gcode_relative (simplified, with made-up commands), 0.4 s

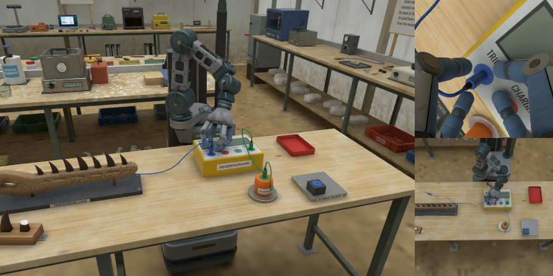R 457 -19 113, 37 -36 -86, 3 93 -37, 43, tips 0 -33 159, 29 0 157, 0 29 157, -33 0 159. Base. Camera 1512 -336 695, -86 24 -44, 26 97 1

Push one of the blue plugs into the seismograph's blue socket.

G91 G1 X-2.1 Y2.5 Z7.0 A0.0 B0.0 C0.0 S56.9
M100 (thumb) 0.0 -0.4 -1.0
M100 (index) 0.8 0.0 -0.3
M100 (middle) 0.0 0.9 -0.1
M100 (ring) 0.9 0.0 -1.1
